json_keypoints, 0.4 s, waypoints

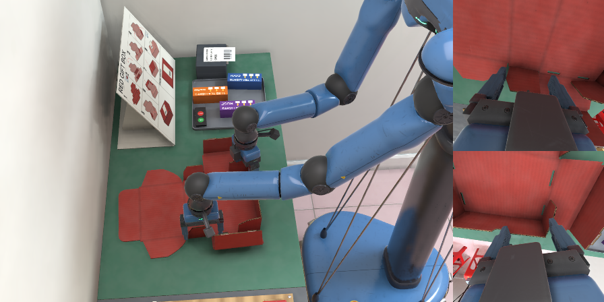R 466 -46 84, -1 0 -100, 39 -92 0, 83. L 606 141 36, 1 0 -100, -100 -6 -1, 90. Base. Camera 549 1071 1529, -1 -64 -77, -100 5 -3
{"right": {"points": [467.2, -46.0, 203.5, 445.8, 1.2, 83.6, 485.9, -93.9, 83.4]}, "left": {"points": [605.8, 140.9, 156.1, 551.4, 137.9, 35.8, 661.4, 144.8, 36.4]}, "base": [0.0, 0.0, 0.000]}

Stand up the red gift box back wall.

{"right": {"points": [465.6, -41.3, 187.3, 446.7, 1.6, 65.3, 485.7, -94.4, 69.6]}, "left": {"points": [594.1, 139.9, 174.4, 539.3, 136.7, 54.3, 649.3, 143.6, 54.5]}, "base": [0.1, 0.0, 0.000]}
